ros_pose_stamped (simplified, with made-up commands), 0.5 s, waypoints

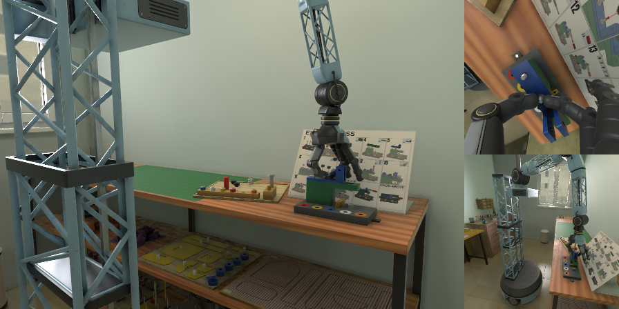R 630 -285 118, 0 0 -100, 85 -52 0, 7, tips 0 -17 158, 30 100 174, 0 14 160, -30 101 174. Base. Camera -396 -732 332, 76 64 -12, 65 -76 -1
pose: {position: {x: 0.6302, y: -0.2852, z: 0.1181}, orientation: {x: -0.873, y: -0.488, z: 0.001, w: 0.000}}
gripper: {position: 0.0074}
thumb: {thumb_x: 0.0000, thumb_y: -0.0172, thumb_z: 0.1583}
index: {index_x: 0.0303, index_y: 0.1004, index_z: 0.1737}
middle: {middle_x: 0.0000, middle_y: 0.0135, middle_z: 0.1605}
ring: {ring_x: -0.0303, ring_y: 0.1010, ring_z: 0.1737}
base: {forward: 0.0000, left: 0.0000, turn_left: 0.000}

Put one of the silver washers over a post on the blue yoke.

pose: {position: {x: 0.6303, y: -0.2853, z: 0.1189}, orientation: {x: -0.873, y: -0.488, z: 0.001, w: 0.000}}
gripper: {position: 0.0120}
thumb: {thumb_x: 0.0000, thumb_y: -0.0198, thumb_z: 0.1583}
index: {index_x: 0.0303, index_y: 0.1008, index_z: 0.1735}
middle: {middle_x: 0.0000, middle_y: 0.0163, middle_z: 0.1604}
ring: {ring_x: -0.0303, ring_y: 0.1007, ring_z: 0.1739}
